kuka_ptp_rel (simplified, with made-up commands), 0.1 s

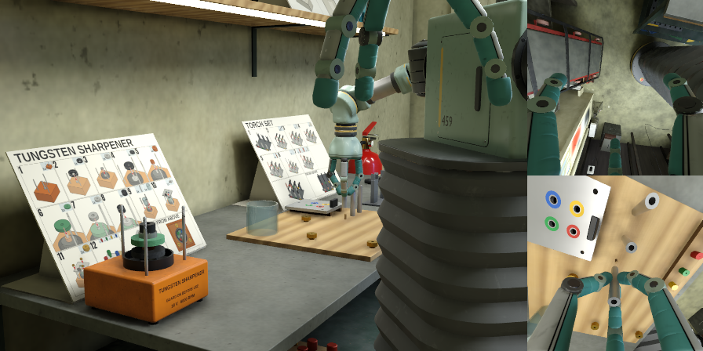R joints 82 122 -105 87 -107 80 -9, 63 -720 93, 0 0 -100, -64 77 0, 9, tips 0 -13 146, 11 6 146, -11 6 146. L joints -11 124 28 117 -87 104 -85, 345 357 387, 0 0 -100, 0 -100 0, 142, tips 0 82 147, 71 -41 147, -71 -41 147. Torso joints 450. Base. Camera 537 852 397, -16 -97 -16, -99 16 0

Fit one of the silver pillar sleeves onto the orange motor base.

R: PTP_REL {A1 0.20, A2 -0.55, A3 1.25, A4 3.53, A5 -1.93, A6 1.47, A7 3.89}
R: GRIP(0.0)
R: SET_middle({middle_x -1.2, middle_y -0.9, middle_z 0.4})
